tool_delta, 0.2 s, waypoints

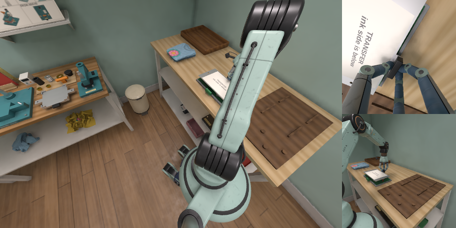R 407 520 600, -5 100 -4, 88 6 47, 6, tips 0 -21 147, 5 3 145, -4 3 145. Base. Camera 592, 0 86 52, 100 0 0

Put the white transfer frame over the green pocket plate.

R502507505501500500522t500529483i470484472m530483472 B500500500
